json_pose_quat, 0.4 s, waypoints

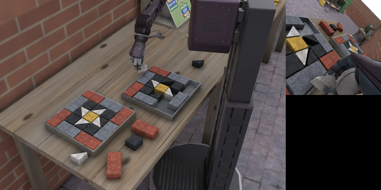R 335 -107 89, 0 0 -100, 19 98 0, 24, tips 13 20 105, 20 57 105, 5 56 105, -9 36 47, -18 35 43. Base. Camera 133 1152 1002, 11 -75 -65, -99 -15 0
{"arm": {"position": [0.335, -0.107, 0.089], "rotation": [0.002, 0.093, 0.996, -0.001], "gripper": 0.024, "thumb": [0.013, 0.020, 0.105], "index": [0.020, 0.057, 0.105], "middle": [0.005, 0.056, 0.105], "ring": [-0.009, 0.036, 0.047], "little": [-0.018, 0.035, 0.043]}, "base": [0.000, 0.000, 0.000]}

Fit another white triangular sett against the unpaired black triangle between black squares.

{"arm": {"position": [0.228, -0.068, 0.087], "rotation": [0.002, -0.094, 0.996, -0.001], "gripper": 0.009, "thumb": [0.014, 0.035, 0.101], "index": [0.019, 0.050, 0.103], "middle": [0.005, 0.049, 0.103]}}
